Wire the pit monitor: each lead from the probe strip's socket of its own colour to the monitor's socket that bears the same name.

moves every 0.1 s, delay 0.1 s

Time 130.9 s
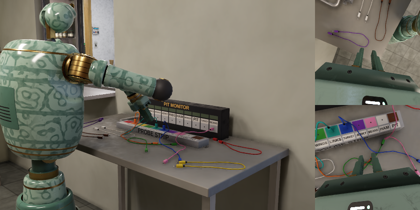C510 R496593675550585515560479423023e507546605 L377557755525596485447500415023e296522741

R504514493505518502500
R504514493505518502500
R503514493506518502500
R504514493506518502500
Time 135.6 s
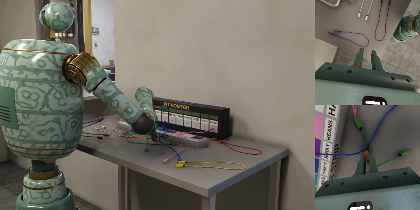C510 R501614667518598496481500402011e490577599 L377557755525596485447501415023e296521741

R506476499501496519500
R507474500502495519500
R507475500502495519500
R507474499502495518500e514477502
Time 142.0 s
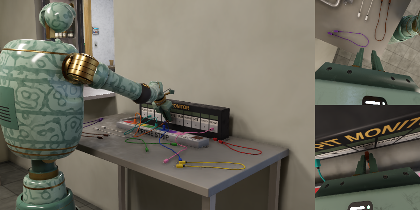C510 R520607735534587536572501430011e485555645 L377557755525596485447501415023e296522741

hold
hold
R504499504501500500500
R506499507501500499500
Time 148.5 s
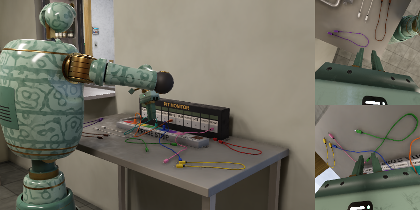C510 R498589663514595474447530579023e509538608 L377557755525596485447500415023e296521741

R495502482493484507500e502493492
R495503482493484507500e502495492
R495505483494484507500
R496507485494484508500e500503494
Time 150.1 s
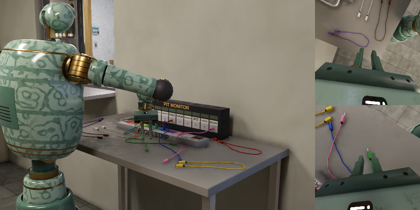C510 R492608644505587451400503494023e508546601 L377557755525596485447500415023e296522741

R499503498
hold
hold
hold
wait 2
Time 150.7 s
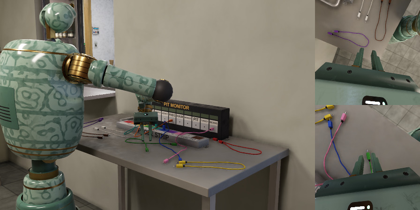C510 R492609643506587450401501490023e507546602 L377557755525596485447500415023e296522741

hold
R500506499500499501500
R500514498
R500518498501498500500
R500518499
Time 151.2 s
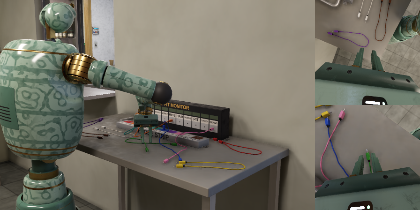C510 R492613643505587450401500489023e507549601 L377557755525596485447500415023e296522741

R500516499
R500514499
R500509500
R500504500
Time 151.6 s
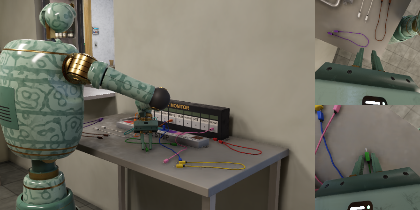C510 R492620642506587451401500488023e505554601 L377557755525596485447500415023e296522741

R500503500
R500503500500500500477
hold
hold
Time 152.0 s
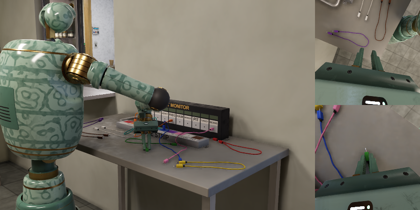C510 R492620642507587451401501488011e505554601 L377557755525596485447501415023e296522741

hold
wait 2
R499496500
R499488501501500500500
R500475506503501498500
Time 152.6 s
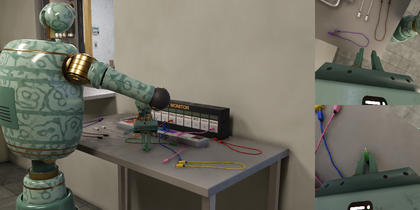C510 R492618643506587451401500488011e505554601 L377557755525596485447500415023e296522741

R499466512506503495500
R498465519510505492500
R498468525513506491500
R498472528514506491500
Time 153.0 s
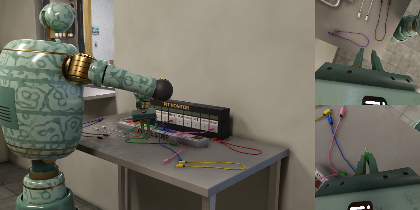C510 R491605649512591461401510493011e508546602 L377557755525596485447500415023e296522741

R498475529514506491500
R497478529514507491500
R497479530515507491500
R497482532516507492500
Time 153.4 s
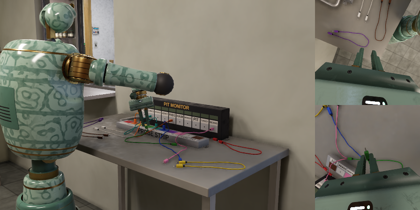C510 R490595661522595479403524507004e509540606 L377557755525596485447500415023e296522741

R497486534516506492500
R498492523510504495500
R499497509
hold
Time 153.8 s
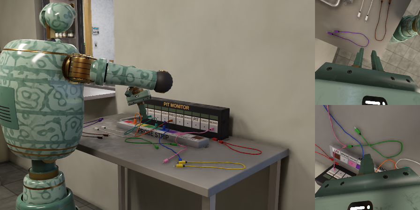C510 R490589673530595494407530519000e508538612 L377557755525596485447500415023e296522741

hold
R500500500500500500523
R500499500
hold
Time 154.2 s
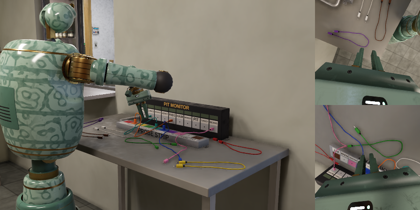C510 R490589673530595494407530519023e508538613 L377557755525596485447500415023e296522741

hold
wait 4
R499500499
R499501499
hold
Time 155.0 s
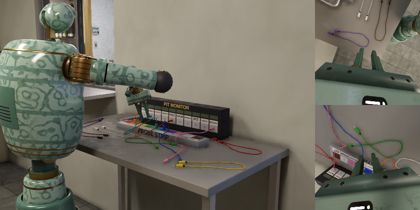C510 R489589673530595494407530519023e508538612 L377557755525596485447500415023e296522741

hold
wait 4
R501499500501503500500
R503499499502507499500
R504500499503510499500
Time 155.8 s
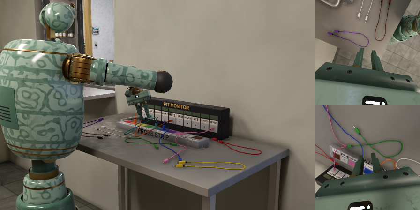C510 R490590673530595494407530521023e508538612 L377557755525596485447500415023e296522741

R504500498504511499500
R505500498505514498500
R506500498506516497500
R506500498506518498500
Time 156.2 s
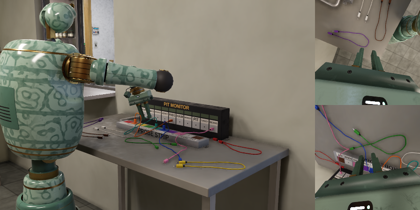C510 R492590672530595494413530538023e508537611 L377557755525596485447500415023e296522741

R506500498506518498500
R507499499506518498500
R507500498506518498500
R506500498506518498500
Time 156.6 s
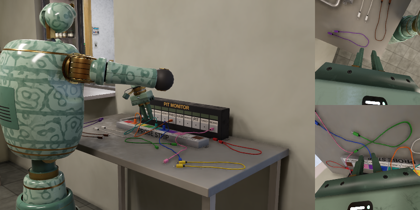C510 R494590672532595494427528562023e509536610 L377557755525596485447500415023e296522741

R506500498506518498500
R506499498506518498500
R507500498507517498500
R507500498507517498500
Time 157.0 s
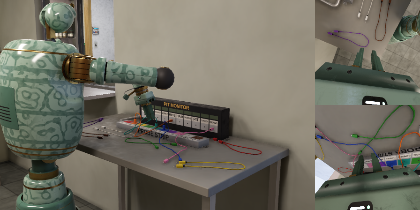C510 R497590671533594494447524582023e509534608 L377557755525596485447500415023e296522741

R506500498506518498500
R506500498506518497500
R506500498507518498500
R506499498507518498500
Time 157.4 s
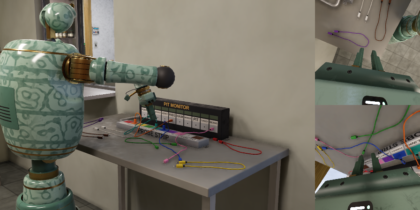C510 R500590670535594494472516595023e510533607 L377557755525596485447500415023e296522741

R507499498507517498500
R507500498507517498500
R506500498507518498500
R506500498507518498500
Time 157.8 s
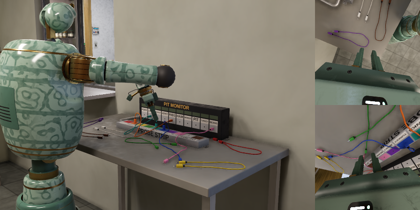C510 R503590669536593495501505600023e510532605 L377557755525596485447500415023e296522741

R506500498507517498500
R506500498507517498500
R507500499507518498500e500502497
R507500499507518498500
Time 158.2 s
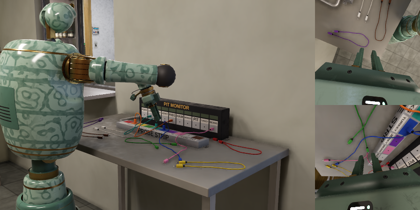C510 R506590669537593495524495597023e510531604 L377557755525596485447500415023e296522741

R506500498507517498500
R506499498507517498500
R506499498507517498500
R507500498508518498500
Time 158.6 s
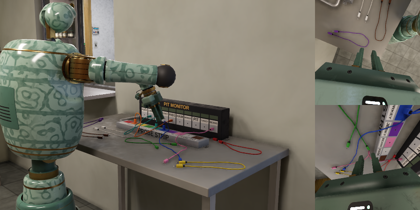C510 R509590668538592495548484586023e510531602 L377557755525596485447500415023e296521741

R507500498508518498500
R506500498507517498500
R506500498507517498500
R506500498508517498500
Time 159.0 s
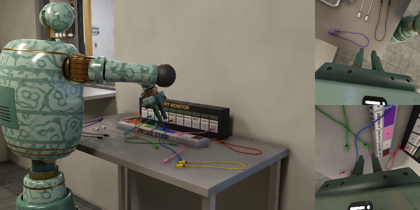C510 R512591667540592495568474568023e510531601 L377557755525596485447500415023e296521741

R506500498508517498500
R506500498508517498500
R505501499508517498500
R504503499508517498500
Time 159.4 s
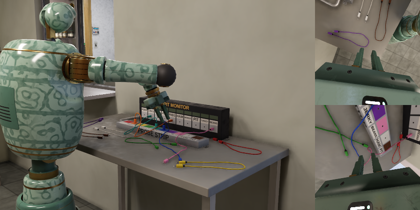C510 R514591667541591496582465545023e511531600 L377557755525596485447500415023e296521741

R504505498508517499500
R503505498508517499500
R503505499508517498500
R502505500508517498500
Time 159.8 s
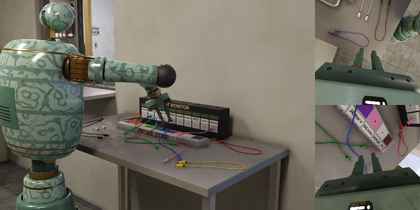C510 R516593666542591496590459515023e510532599 L377557755525596485447500415023e296521741

R502506500509517498500
R502506499509517498500
R503505498508517498500
R503505499508517499500
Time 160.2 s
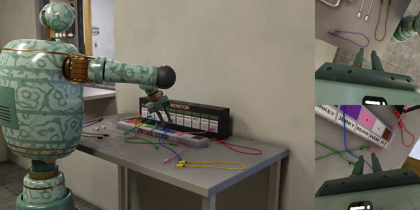C510 R517595666544590496589456486023e510533599 L377557755525596485447500415023e296521741

R503505499509517499500
R503505499509517498500
R502506499508517498500
R502506499508517498500
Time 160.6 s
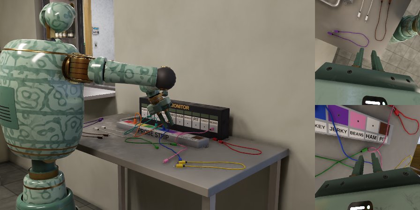C510 R519598666545589496581458458023e510534599 L377557755525596485447500415023e296521741

R503505499509516498500
R503505499509516498500
R502505499509517498500
R502506499509517499500
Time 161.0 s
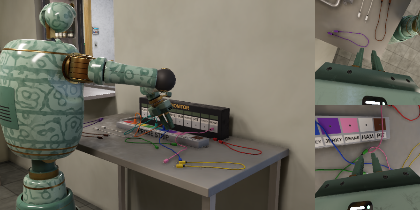C510 R520600666546589496568462438023e510535598 L377557755525596485447500415023e296521741

R503506499509516499500
R503505499509516498500
R503505499509517498500
R502505499509517498500
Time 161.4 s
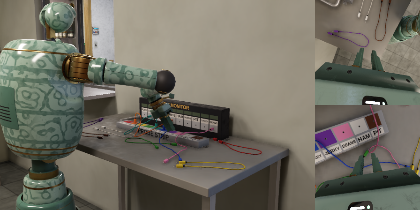C510 R521603665547588496549470418023e510537598 L377557755525596485447500415023e296521741

R502506499509516499500
R502506499510516499500
R503505499510516498500
R503505499509516498500
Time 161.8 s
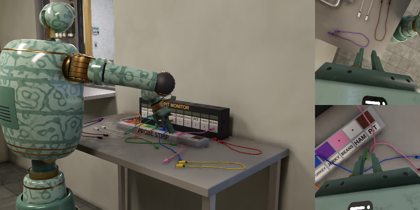C510 R522605665548588497526482405023e509539598 L377557755525596485447500415023e296521741

R503505500509516498500
R502504500508515499500
R502504499507512499500
R501503499506509499500
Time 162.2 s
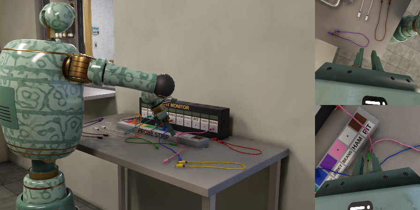C510 R524608665550587496500496400023e509541598 L377557755525596485447500415023e296521741

R501502499504507499500
hold
R500500500501501500500
hold
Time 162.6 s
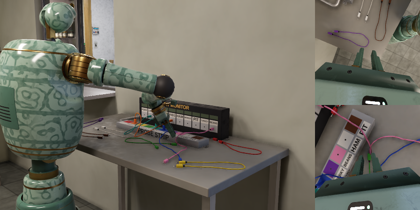C510 R524609665550586497492501400023e509542597 L377557755525596485447500415023e296521741

hold
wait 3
R500503499500502500500
R500506499500504500500
R500510499500507500500
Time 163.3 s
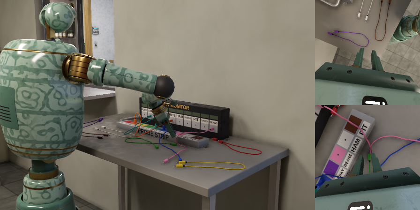C510 R524609665550586497491501400023e509542598 L377557755525596485447500415023e296521741

R500513498500509500500
R499515499500508500500
R499514499500505500500
R500513499
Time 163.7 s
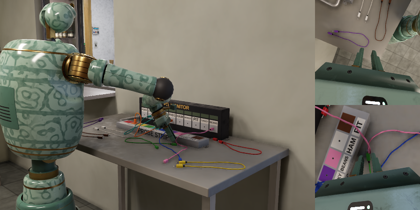C510 R524615664549587491480501402023e508545601 L377557755525596485447500415023e296521741

R500511500
R500507500
R499504500
R500503500500500500477
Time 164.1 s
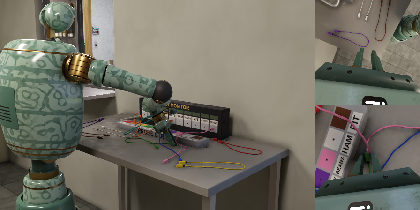C510 R524619664549586490478501402023e507547602 L377557755525596485447500415023e296521741

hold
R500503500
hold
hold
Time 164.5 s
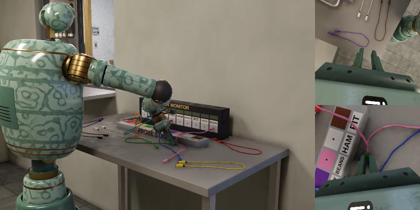C510 R524619664550586490478501402011e507547602 L377557755525596485447500415023e296521741

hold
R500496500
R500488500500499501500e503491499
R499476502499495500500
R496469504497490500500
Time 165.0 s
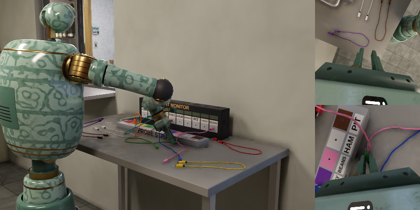C510 R524614665549586491481500402012e508544602 L377557755525596485447500415023e296522741

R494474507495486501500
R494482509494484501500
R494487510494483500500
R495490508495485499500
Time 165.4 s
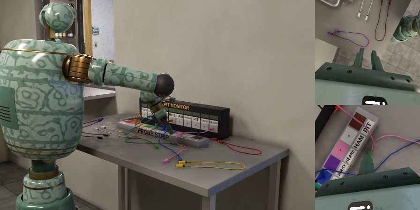C510 R522606668550586495501493400000e509541602 L377557755525596485447500415023e296522741

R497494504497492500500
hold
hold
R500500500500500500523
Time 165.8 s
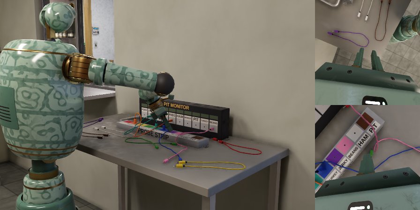C510 R521604669551586497511490401000e509539602 L377557755525596485447500415023e296522741

hold
hold
hold
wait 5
R500492499 L506501497
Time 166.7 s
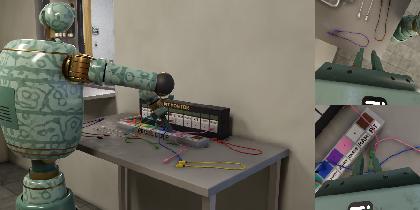C510 R521604669551586497511490401023e509540602 L377557755525596485447500415023e296522741

R500484499500499500500 L514504493500499499500
R500474500499496501500 L525507487499497498500
R499468500497493503500 L535510482499496497500
R498471498495489505500 L543511479499496496500
